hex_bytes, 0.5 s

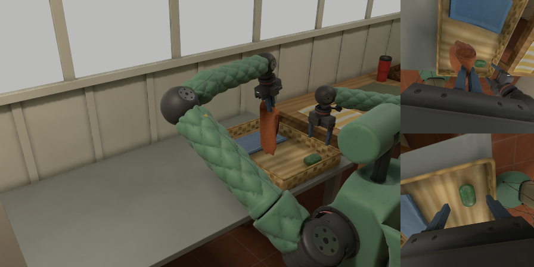R 520 806 1509, 0 100 0, 58 0 -81, 84. L 286 635 1468, 21 97 14, 79 -25 56, 7. Base. Camera 932, -1 46 89, 100 2 0

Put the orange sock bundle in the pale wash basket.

C8792245D7F77FC7FE000893C5EA1A7667EB802F2D800800800
